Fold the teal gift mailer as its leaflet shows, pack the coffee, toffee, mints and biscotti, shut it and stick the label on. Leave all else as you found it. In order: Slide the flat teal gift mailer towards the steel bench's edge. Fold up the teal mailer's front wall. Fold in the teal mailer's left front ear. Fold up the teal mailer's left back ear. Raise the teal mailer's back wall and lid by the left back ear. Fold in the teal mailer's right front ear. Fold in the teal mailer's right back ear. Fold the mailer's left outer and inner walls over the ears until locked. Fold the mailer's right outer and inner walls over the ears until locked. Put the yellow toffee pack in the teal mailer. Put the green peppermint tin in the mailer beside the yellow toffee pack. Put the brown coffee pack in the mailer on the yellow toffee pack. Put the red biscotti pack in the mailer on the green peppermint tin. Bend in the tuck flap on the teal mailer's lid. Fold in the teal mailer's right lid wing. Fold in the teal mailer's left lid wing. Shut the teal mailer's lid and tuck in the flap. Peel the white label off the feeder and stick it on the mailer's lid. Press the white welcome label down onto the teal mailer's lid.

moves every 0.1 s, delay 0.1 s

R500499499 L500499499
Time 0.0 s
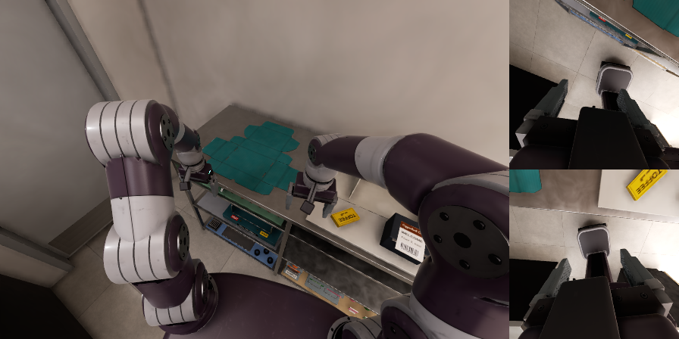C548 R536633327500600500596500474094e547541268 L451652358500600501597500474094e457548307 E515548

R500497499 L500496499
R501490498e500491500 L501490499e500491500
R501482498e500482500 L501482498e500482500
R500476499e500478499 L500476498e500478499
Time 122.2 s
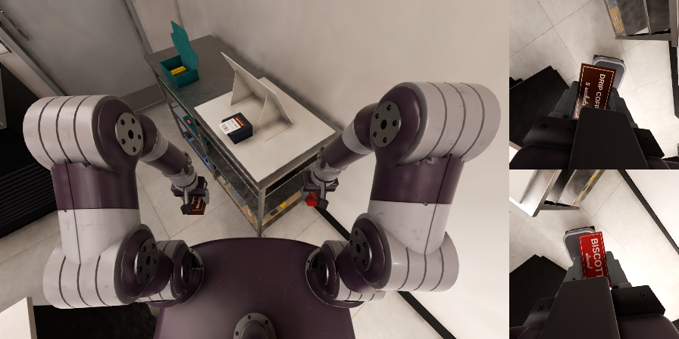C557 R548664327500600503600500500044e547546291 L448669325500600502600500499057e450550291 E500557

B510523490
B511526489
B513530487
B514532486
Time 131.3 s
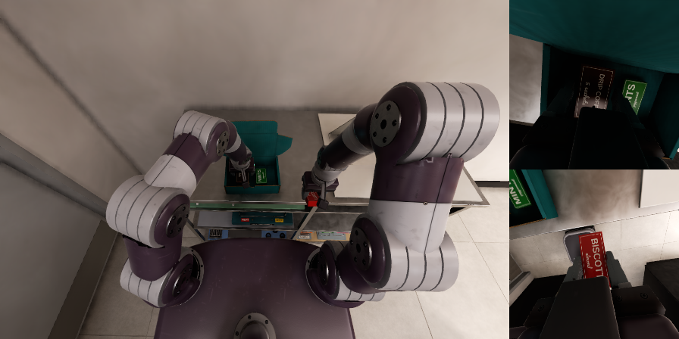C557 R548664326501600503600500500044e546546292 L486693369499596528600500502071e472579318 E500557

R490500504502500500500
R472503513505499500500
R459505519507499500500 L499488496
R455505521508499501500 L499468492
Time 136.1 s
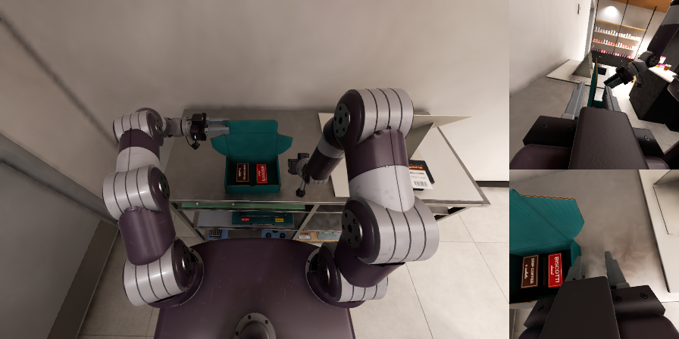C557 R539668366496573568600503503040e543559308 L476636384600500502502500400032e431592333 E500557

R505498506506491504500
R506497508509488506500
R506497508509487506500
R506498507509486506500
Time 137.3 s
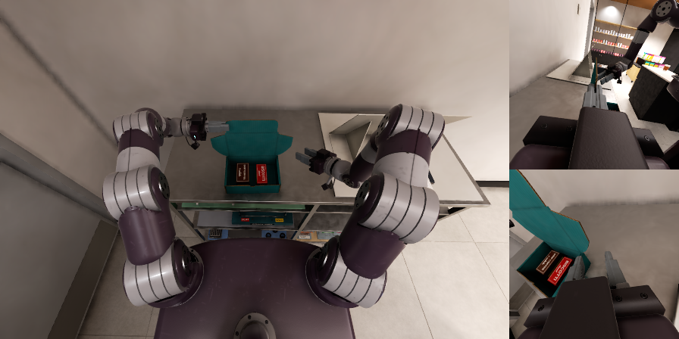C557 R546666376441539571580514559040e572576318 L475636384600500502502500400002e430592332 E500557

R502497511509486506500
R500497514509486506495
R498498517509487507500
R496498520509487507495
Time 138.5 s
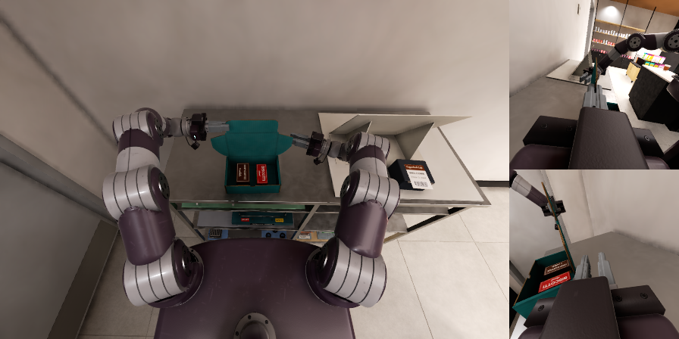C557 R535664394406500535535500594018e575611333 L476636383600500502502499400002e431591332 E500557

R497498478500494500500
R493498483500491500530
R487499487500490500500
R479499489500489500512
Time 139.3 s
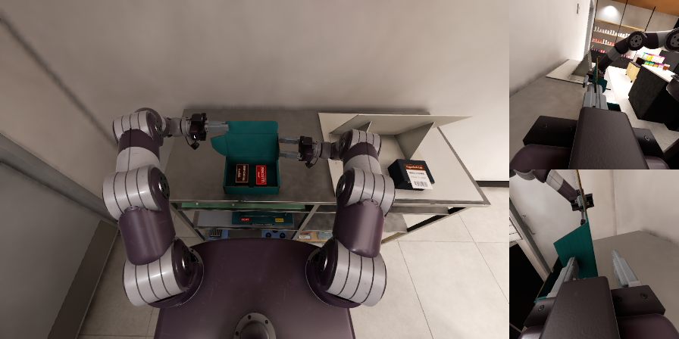C557 R522664382400500509509500600064e569610335 L475636383600500502502499400002e430592332 E500557

R477500502500491500500
R483499502500493500462
R491498501
R496498501501500500486
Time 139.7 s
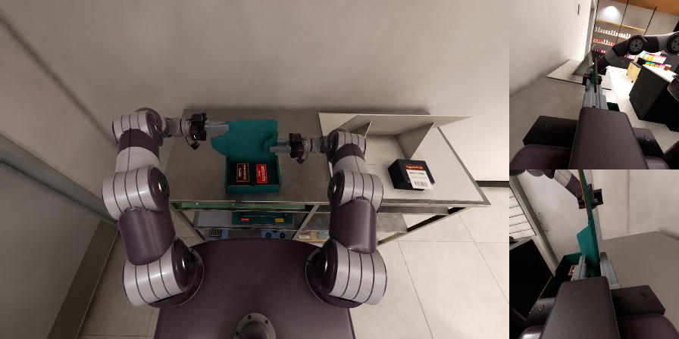C557 R514664383400500497497501600024e562615338 L475636384600500502502500400002e431591332 E500557

R499499501
R500499502500501500494
R500499502500501500495
R500499502
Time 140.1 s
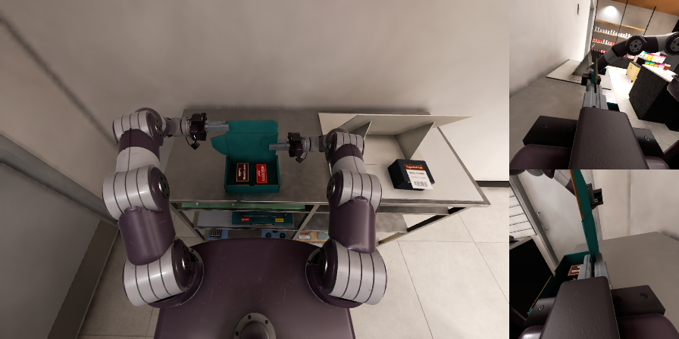C557 R513664384400501496496500600008e562615338 L475636384600500502502500400002e430592332 E500557

hold
R500499501
hold
L501499498500500500500
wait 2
L501499496508500500500
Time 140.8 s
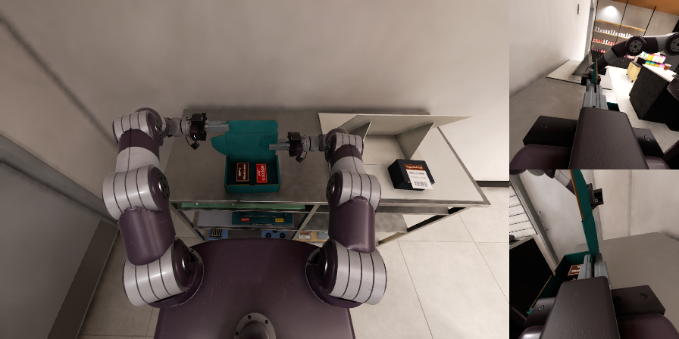C557 R513664384400500496496500600008e561616338 L475636384600500502502500400002e431592332 E500557

L501499493516500501500
L501500492519500501500
L501500492519500501500
L501501492519500501500
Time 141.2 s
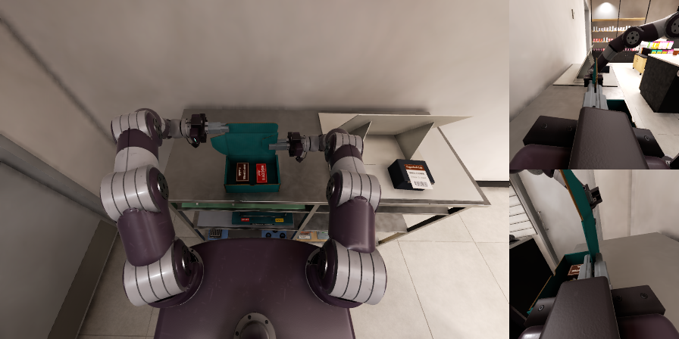C557 R513664384400500496496499600008e561616338 L475637382600500502502523403002e430591331 E500557

L501502492520500501500
L501502492520500501500
L502502493519500501500
L502503494520500501500
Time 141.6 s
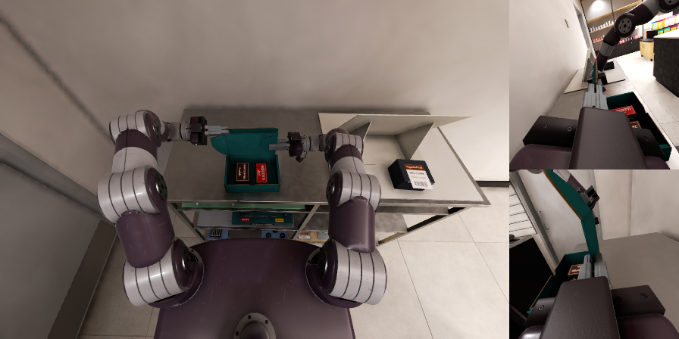C557 R513664384400501496496499600008e561616338 L476638379600500502502550413002e430590330 E500557

L501504494520500501500
L501504494520500501500
L502504494519499501500
L502504494519499501500
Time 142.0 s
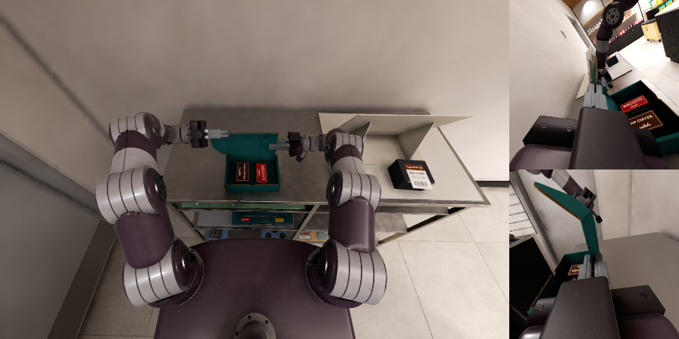C557 R513664384400501496496499600008e562616338 L476639377600499502502573432002e430591329 E500557

L502505495519500501500
L501505496520500501500
L501505496520500501500
L501506496520500501500
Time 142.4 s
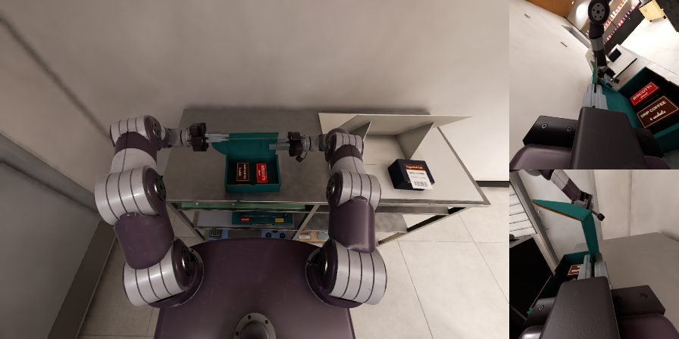C557 R513664384400501496496499600008e561616338 L476642375600499502501590455002e430592329 E500557

L501506496519500501500
L501506497519499501500
L501506497519499501500
L501506498519499501500
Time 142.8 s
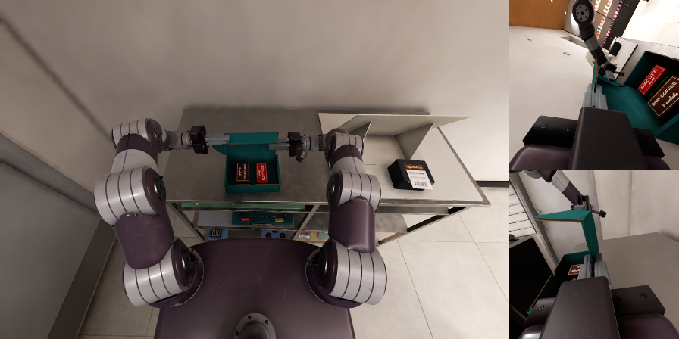C557 R513664384400501496496499600008e561616338 L476644374600499502501599483002e430594328 E500557

L501507498520500501500
L501507499519500501500
L501507499519499501500
L501507499519499501500
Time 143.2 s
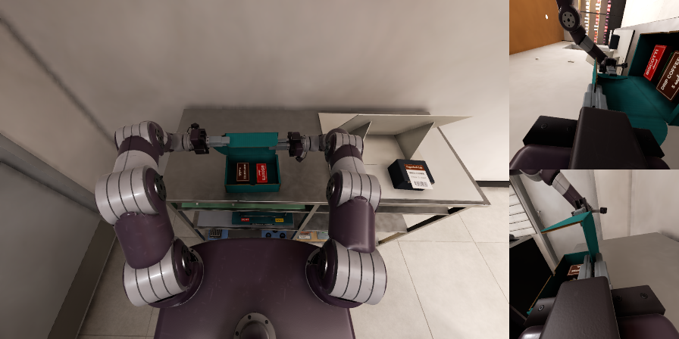C557 R513664385400501496496499600008e561616338 L476647374600499502500599513002e430596328 E500557

L501507500519499501500
L501507501519499501500
L501507501519499501500
L501506502519499501500
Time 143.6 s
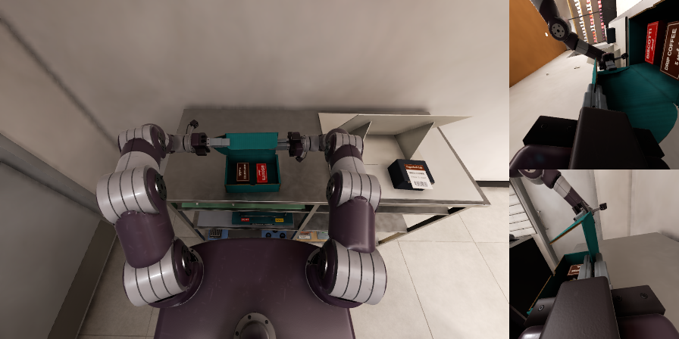C557 R513664385400501496496499600008e561616338 L476649375600500502500591541002e430599329 E500557

L501506502518499501500
L501504501511499501500
hold
L501501498500500500500
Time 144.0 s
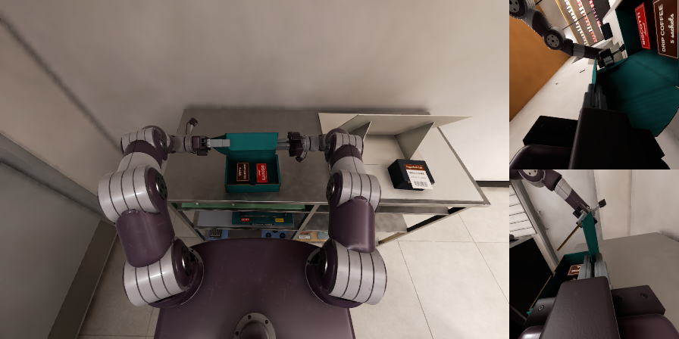C557 R513664385400501496496499600008e561616338 L476651376600500502499581559002e430602329 E500557

hold
hold
L501496497492500500538
L501491496484500500540
L501485495482500500540
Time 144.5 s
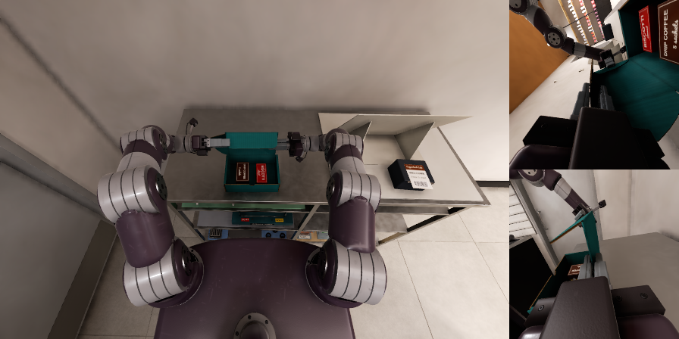C557 R513664385400501496496499600008e561616338 L476650375600500502499585552034e430601329 E500557

L497483494482500500518
L478487495482500499500
R500499498500501500519 L457494497482500499485
R500499494 L447498498482500499500
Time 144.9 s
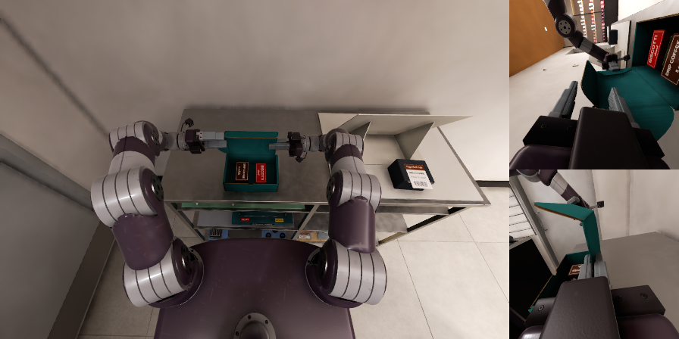C557 R513664385400500497497500600008e561616338 L469644374600500502499597526060e428595327 E500557

R501499490500501500521 L450499497481500499488
R504499489 L469499497472500499500
R509499491500500501509 L491499498463500499495
R518499494 L501499499459500499500
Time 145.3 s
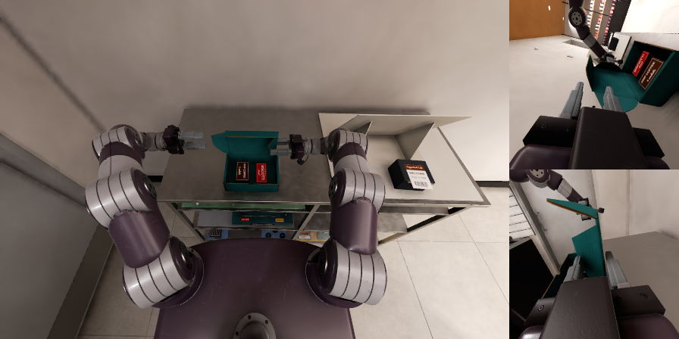C557 R515664381400500498498500600052e563613338 L453644373600500503501599488035e418599326 E500557

R526499497500499500504 L502499500457500499495
R531499500 L501499499458500499500
R532500500500500499503 L500499498457500498495
R522500496501500493500 L500499499457500498500
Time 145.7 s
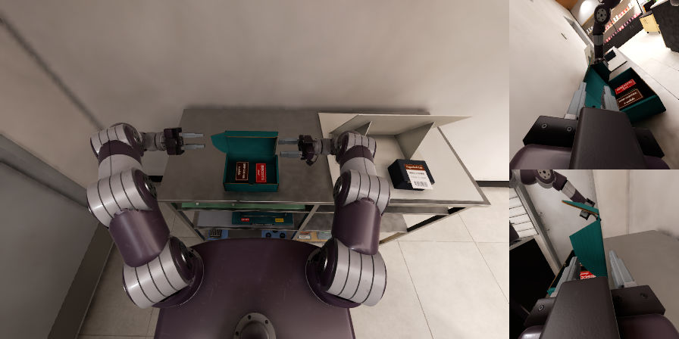C557 R526664381400500498498500600059e569615336 L452644373600500503502571430025e417598327 E500557

R509499492501500487503 L500499499458500499495
R504498490500500484500 L500500498458500499500
R503499489500499483500 L500502500461499498500
R504500489501499482500 L498511513476493498500
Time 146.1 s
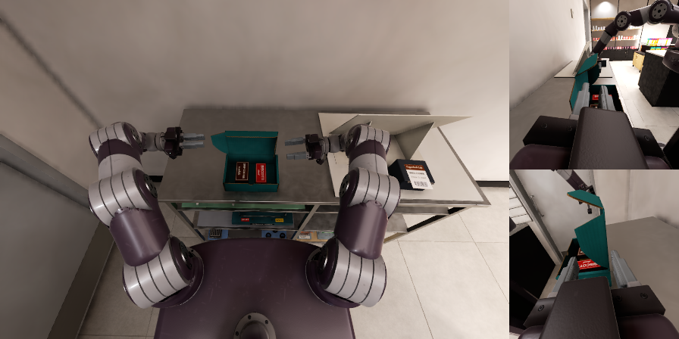C557 R531664378402520498498500600062e572606334 L452645373600500503503514401020e416597328 E500557

R504501489501499483505 L497523525492487499500
R503503490500500483500 L496529530499484500500
R502505489500500483503 L496529530500483501500
R500508488501499483500 L495529530501482501500
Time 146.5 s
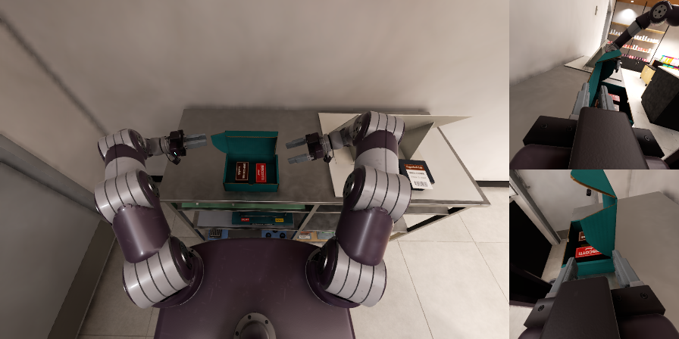C557 R532666374410544499498500600070e570591330 L451655384598500521521499402020e415604329 E500557

R498511488501499483500 L498527528501483501500
R497513488500499483500 L513517518500489500500
R496515488500500483504 L526506506e517499504
R494518488500500485500 L520500501e513497502
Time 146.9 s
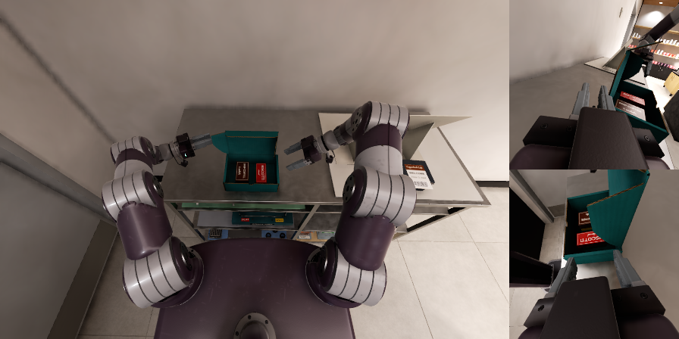C557 R531671369425566498498500600074e565581327 L454664394592499539539499408020e418612331 E500557

R492518489500500487500 L508499499501499501500e505500499
R493511493501500492500
R497503497
hold
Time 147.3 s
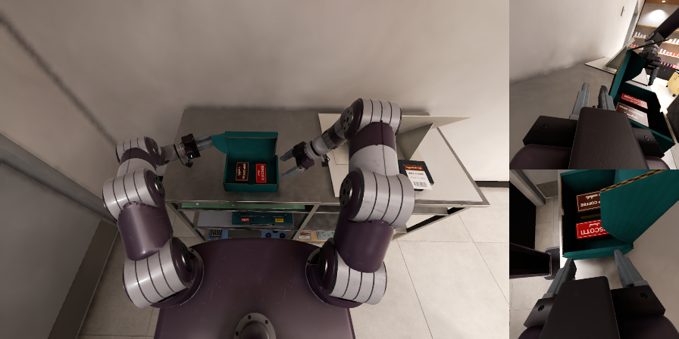C557 R528678366436577499498499600074e558578326 L458665394592500540540500408020e421612331 E500557

hold
hold
hold
L500498499
L501498499
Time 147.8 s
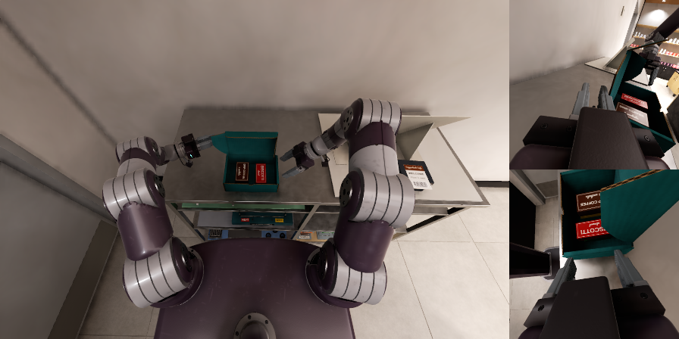C557 R528678366436576499498500600074e558578326 L457665394592500540540500408020e420612331 E500557

hold
hold
hold
R493505499500504500500 L501500510496504500500
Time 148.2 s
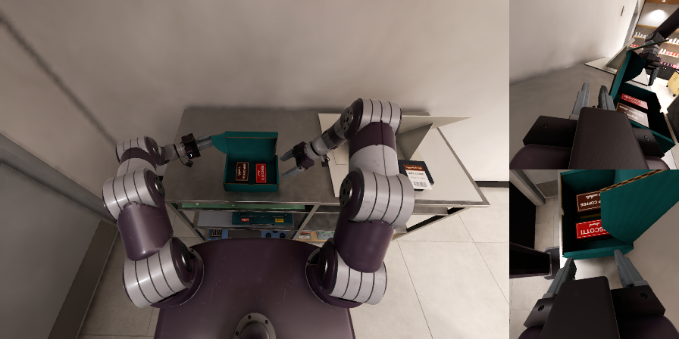C557 R528678366436576499498500600074e558578326 L458665395592500540540500408020e421612331 E500557

R487511499500507500500 L501502520492507500500
R490511499 L500502515494505500500
R496508500 L500500503498502500497
R500506499 L501498486500500500500
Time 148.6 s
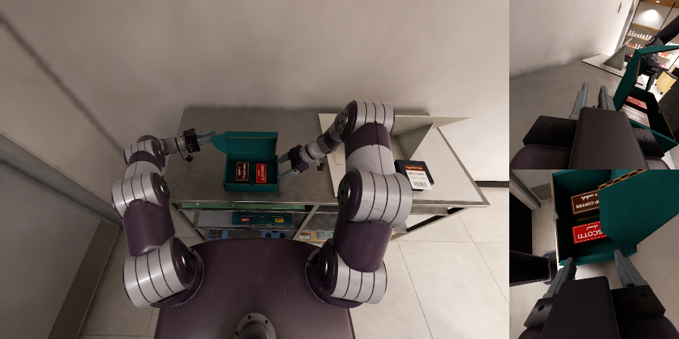C557 R525683365436576503504500600074e556580327 L458666400594503533533493406020e422618333 E500557

R501506498 L501496474501500500517
R500506498500501499500 L502497475500504500500
L505498481500508500527
L511499486500510499500
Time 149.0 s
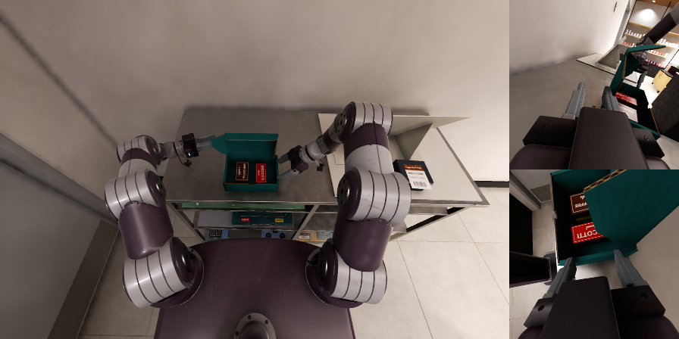C557 R524683366435576503505501600073e556581328 L458665392596503529530493405048e420613332 E500557

L518498488500511499512
L525499489500512499500
L530498491500511499500
L531499495500510499500
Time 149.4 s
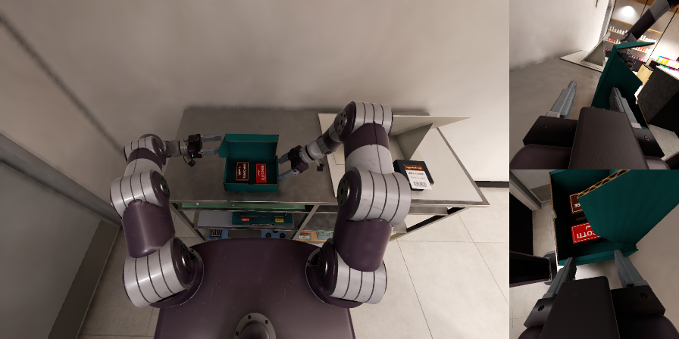C557 R525683366435576502505501600073e557581328 L466665387599502513513493401064e423615334 E500557

L528499499500509499477
L525499501500509499500
L521500503500508499475
L515500503500505500500
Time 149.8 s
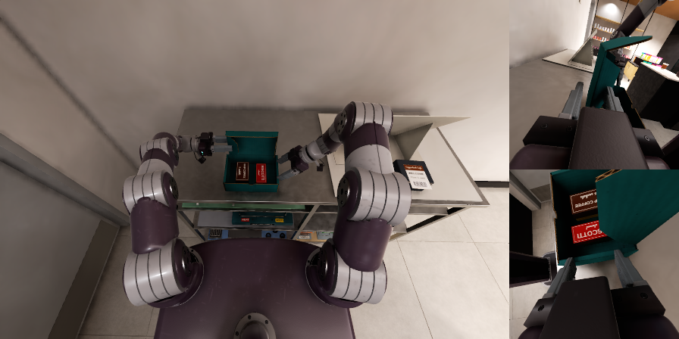C557 R525683366435576503505501600073e557581328 L477665387600500498498493400027e431619337 E500557

L508500502500502500490
L503500501500500500490
L502499502500499500492
L501499503500499500492
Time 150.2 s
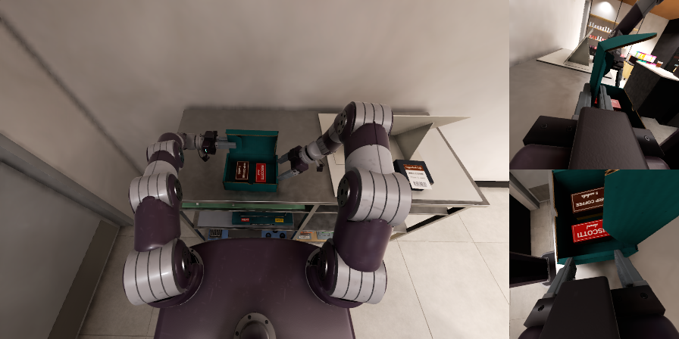C557 R525683366436576504505499600073e556581328 L480665388600500495495493400010e433623338 E500557

L501500502500499500495
L502500502500499500495
L502500501500498501517
L501499497
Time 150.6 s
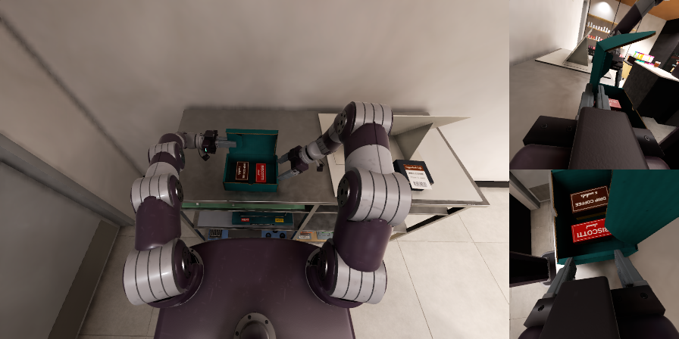C557 R525684366436576503505500600073e556581328 L480665388600500493493492401013e433625338 E500557

L499498492500498500517
L495499490
L491499491500499500509
L483499495
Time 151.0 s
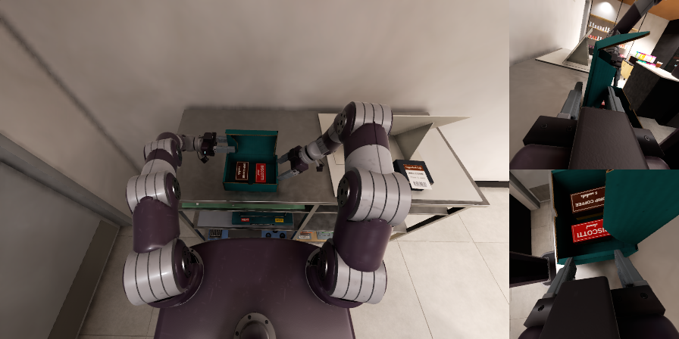C557 R524684366435576503505500600073e556581328 L478665385600500495495492400052e432621338 E500557

L476499498500500500504
L469499500
L468499502
L480499501
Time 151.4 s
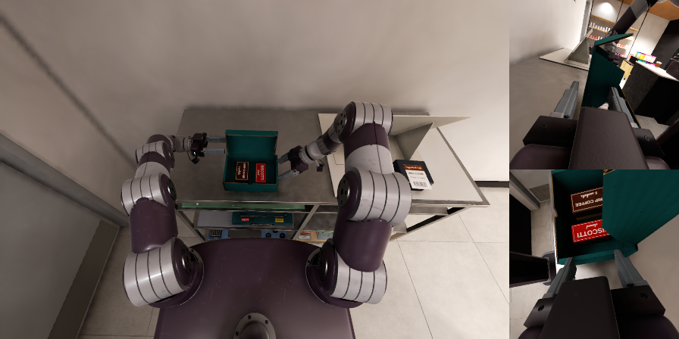C557 R524684366435576503505500600073e556581328 L467664385600500496496492400056e426622336 E500557

hold
L501499499
hold
hold
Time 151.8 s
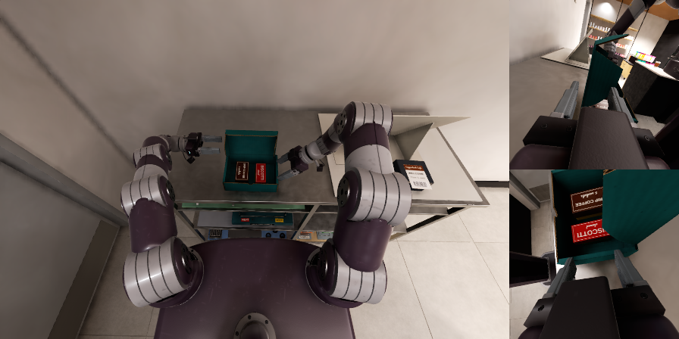C557 R524684366435576503505500600073e556581328 L464664385600500495495492400056e424625335 E500557

R499505498 L496484500501501508500
R499507498 L492468500502501515500
L493461500502501518500
L497462503501501519495
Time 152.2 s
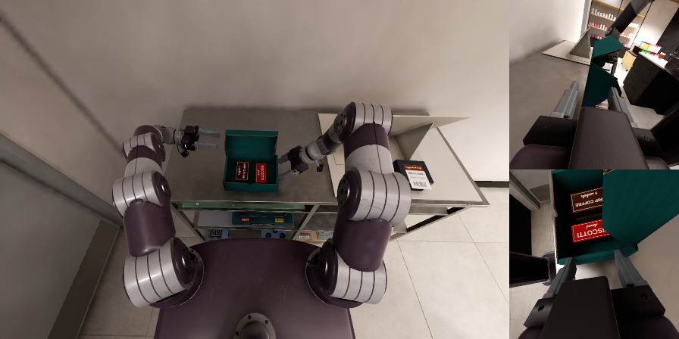C557 R525684367435576503505500600073e556581328 L462656386599514495496494400056e423613336 E500557

L506461508501501519500
L515461511501502518493
L522463513502502518500
L527467513502501518500
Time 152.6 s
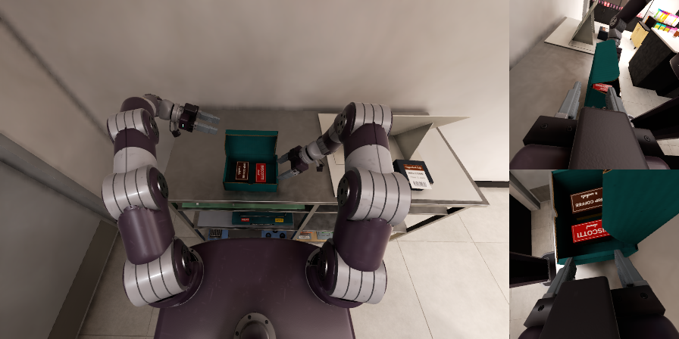C557 R525684367435576503505500600073e557582329 L465639389591541494496494400048e428590333 E500557

L536479508501501517500
L543493503501501515500
L546502500502501514500
L548506498502501514500
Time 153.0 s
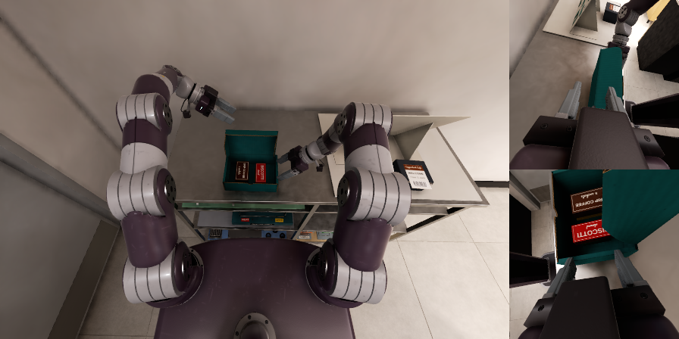C557 R524684367435576503505500600073e556582329 L482632392578563494496496400048e441578331 E500557

L548508498501501513500
L544509497501501512503
L526513492501500508500
L508517487
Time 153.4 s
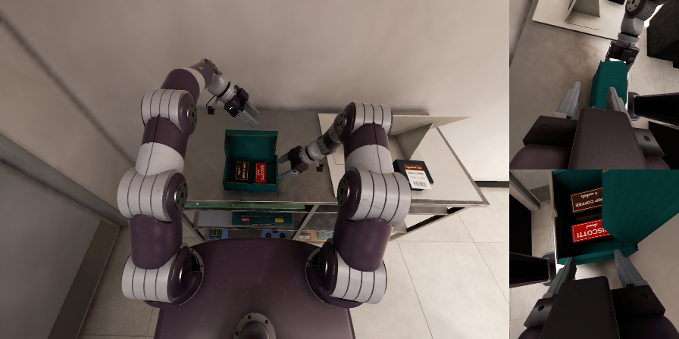C557 R524684367435576503505500600073e556582328 L502636391564576494495497400051e456574329 E500557

L498516487
L497512489501500499500
L498511483504500499500
L498511476508500500497
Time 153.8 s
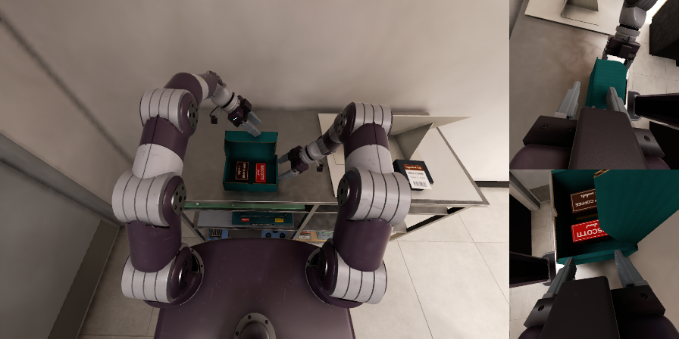C557 R524684367435576503505500600074e556582328 L502643385564576496496498400051e457571326 E500557

L498512471511500500497
L498513472513501500500
L498516474514501500500
L498518476514500500497
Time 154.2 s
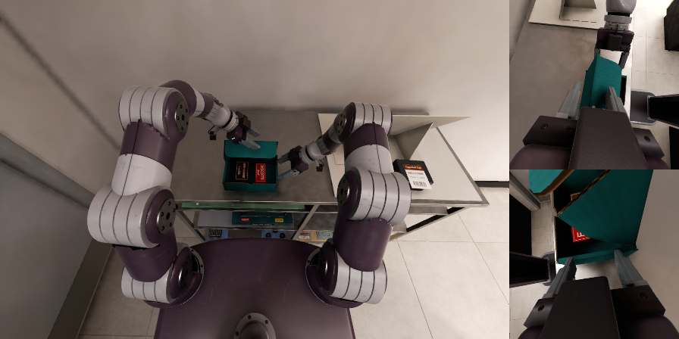C557 R524684367435576503505500600074e556582329 L502648374565575510496516401048e457563316 E500557

L499520478514500500500
L499521479515501500496
L499522482515501500500
L499523484514500500496
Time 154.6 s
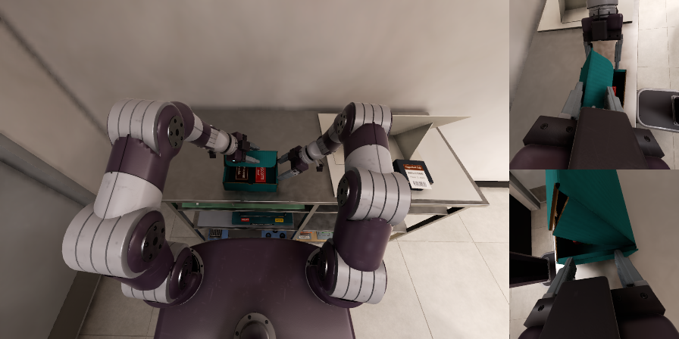C557 R524684367435576503505500600074e556582329 L501657364566571526496538408042e456563307 E500557

L499525487514500500500
L499524491513500500500
Re498502502 L500514496508500499500e500517490
hold
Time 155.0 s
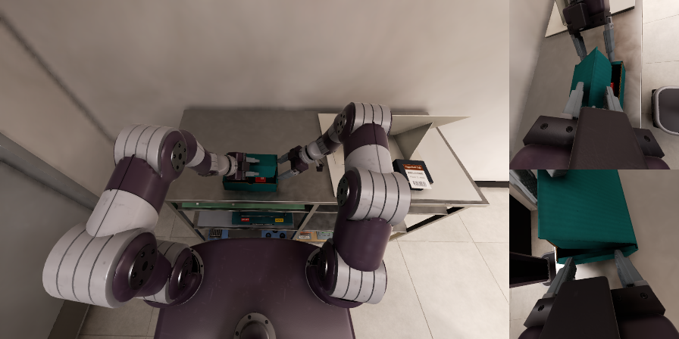C557 R524684367435576504505500600074e556582329 L501667358566564539496555417039e456570302 E500557

L500499503501500500500
hold
hold
L500504501503499501500
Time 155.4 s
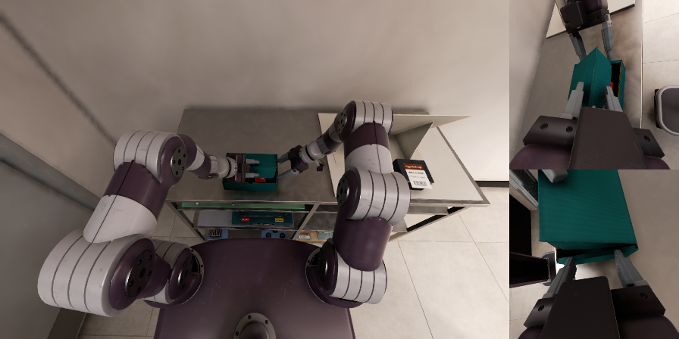C557 R524683367435576504505500600074e556581329 L501667358566564540496556417038e456571300 E500557

L500509498506497502500e504505498
L500511496506497503500e506505500
L501512496506497503503e506505501
L501511496505497503500
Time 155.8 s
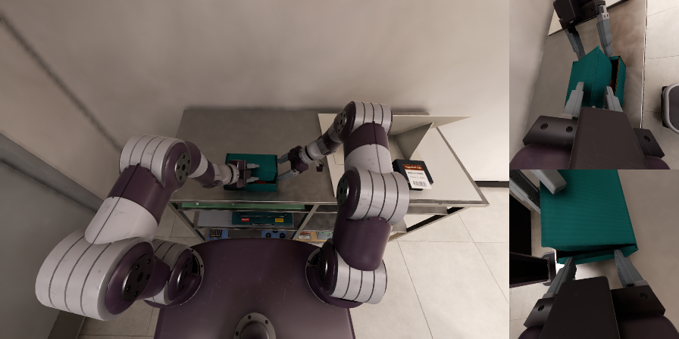C557 R524684367435576504505500600074e556581329 L501672356562563547496562422039e457574299 E500557

L501510497503498503511
Re498503500 L500508495496498503500e506498504
L500507493489497504508
L500508492486497505500
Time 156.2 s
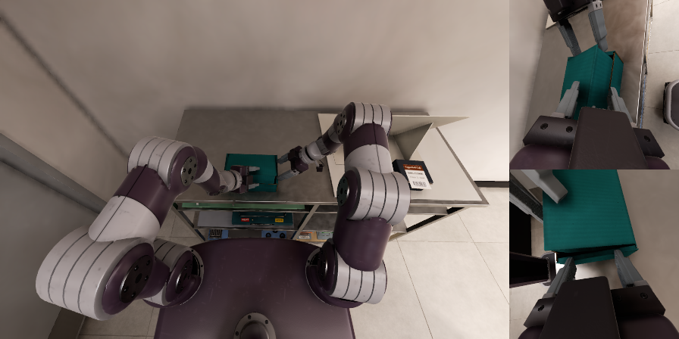C557 R524684367435576504505500600074e556582329 L501677354556567549497561421062e460576299 E500557

L499509492486498505504
L499510494490498504500
R500503498 L500511495495498504500
R508491496499503498500 L500511497499498504500
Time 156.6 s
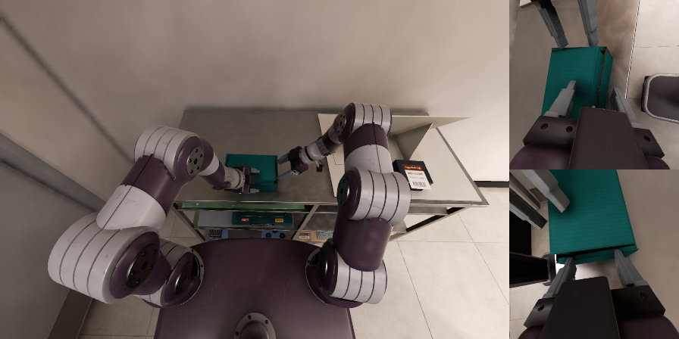C557 R524684367435576504505500600074e556582329 L501681351549578539496546411066e463573302 E500557

R516478494499506498496 L500510498500498503500
R516478492499511498500 L500508498500499502500
R511488490498515498497 L500507497
R508494490498517498500 L500506498
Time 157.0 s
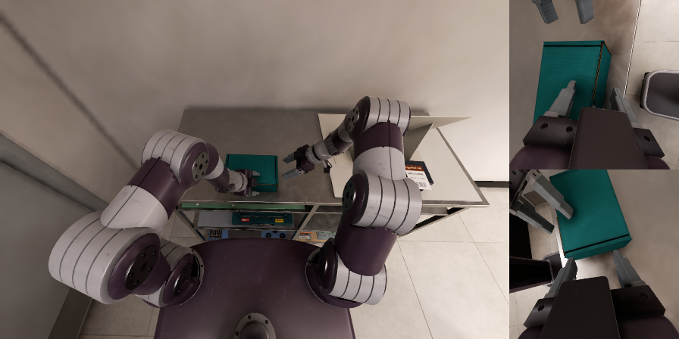C557 R530678364438578511518501598066e558575323 L501685350545580539496546411066e464575301 E500557

R507497490498517498497 L499505499
R507498491497517498500 L499503499
R507498491497517498500 L498499498
R507497490498517497500e496491482 L493482494499499500500
